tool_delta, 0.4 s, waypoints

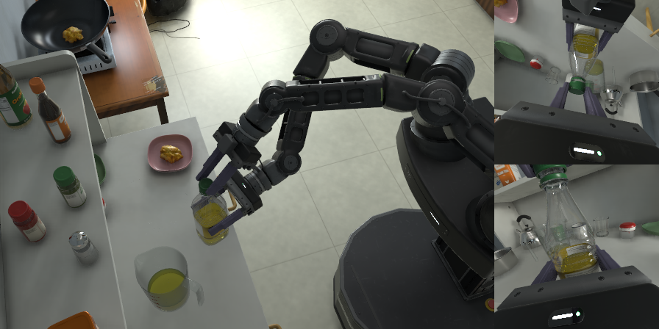R -126 1194 668, -81 18 -55, -56 0 83, 72. L -109 1044 680, -60 70 -39, 54 0 -84, 35. Camera 2048, -1 82 57, 100 1 0

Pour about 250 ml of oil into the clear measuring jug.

R500500500500500500495 L503503503543500542465
